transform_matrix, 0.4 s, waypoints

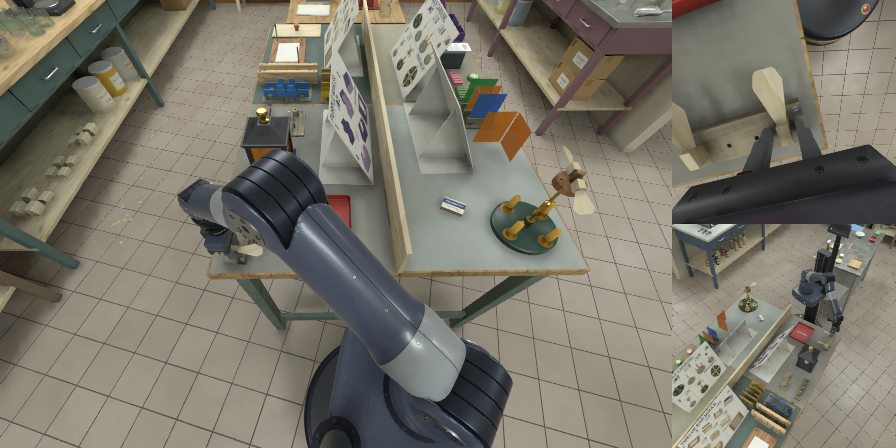R 297 527 904, 0 0 -100, -98 -22 0, 34. Base. Camera 9 171 1590, 53 11 -84, 21 -98 0
matrix: 0.216 -0.976 -0.002 0.297 -0.976 -0.216 0.004 0.527 -0.005 0.001 -1.000 0.904; gripper: 0.034
base: 0.000 0.000 0.000

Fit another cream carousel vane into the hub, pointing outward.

matrix: 0.217 -0.976 -0.002 0.297 -0.976 -0.217 0.006 0.527 -0.006 0.001 -1.000 0.901; gripper: 0.000
